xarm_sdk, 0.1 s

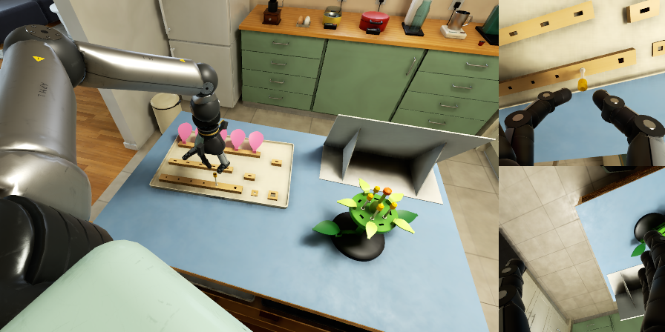R 463 -375 481, 0 0 -100, 0 100 0, 126, tips 0 -75 145, 23 74 147, 0 74 147, -23 74 147. L 506 441 115, -1 0 -100, 6 -100 0, 23, tips 0 21 145, 23 -103 129, 0 -19 146, -23 -102 129. Base. Head 34 48. Camera 121 45 717, 56 37 -74, 55 -83 0
right.set_servo_cartesian([463.3, -375.1, 481.5, 180.0, -0.1, -180.0])
right.set_gripper_position(850)
right.move_thumb(0.0, -75.3, 145.1)
right.move_index(23.0, 73.6, 146.7)
right.move_middle(0.0, 73.6, 146.7)
right.move_ring(-23.0, 73.6, 146.7)
left.set_servo_cartesian([505.7, 440.7, 115.1, -179.8, 0.7, 3.4])
left.set_gripper_position(153)
left.move_thumb(0.0, 21.4, 145.3)
left.move_index(23.0, -102.6, 129.1)
left.move_middle(0.0, -18.9, 146.3)
left.move_ring(-23.0, -102.1, 129.3)
base.move(0.0, 0.0, 0.0)
head.move(33.5, 47.8)

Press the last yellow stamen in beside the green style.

right.set_servo_cartesian([463.6, -375.3, 481.3, 179.9, -0.1, -180.0])
left.set_servo_cartesian([505.8, 440.5, 115.1, -179.8, 0.6, 3.5])
left.set_gripper_position(154)
left.move_thumb(0.0, 21.5, 145.2)
left.move_index(23.0, -102.5, 129.2)
left.move_middle(0.0, -19.0, 146.2)
head.move(33.6, 47.7)
